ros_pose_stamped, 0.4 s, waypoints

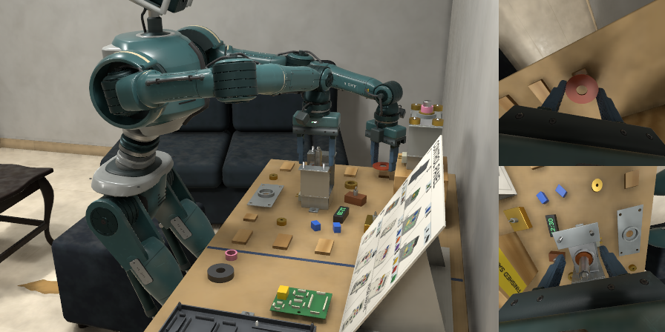R 463 -41 132, 1 0 -100, -100 1 -1, 65. L 618 196 44, -1 1 -100, 78 -62 -1, 57. Base. Camera 686 -1379 649, -27 89 -37, 96 28 -3
right_pose: {position: {x: 0.4633, y: -0.0407, z: 0.1321}, orientation: {x: -0.704, y: 0.710, z: -0.001, w: 0.005}}
right_gripper: {position: 0.0648}
left_pose: {position: {x: 0.6183, y: 0.1960, z: 0.0438}, orientation: {x: -0.900, y: -0.435, z: 0.000, w: 0.008}}
left_gripper: {position: 0.0565}
base: {forward: 0.0000, left: 0.0000, turn_left: 0.000}

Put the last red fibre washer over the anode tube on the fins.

right_pose: {position: {x: 0.4564, y: -0.0599, z: 0.1807}, orientation: {x: -0.696, y: 0.718, z: 0.003, w: 0.006}}
right_gripper: {position: 0.0678}
left_pose: {position: {x: 0.5825, y: 0.1446, z: 0.1267}, orientation: {x: -0.863, y: -0.505, z: 0.003, w: 0.007}}
left_gripper: {position: 0.0467}
base: {forward: -0.0001, left: 0.0000, turn_left: 0.000}
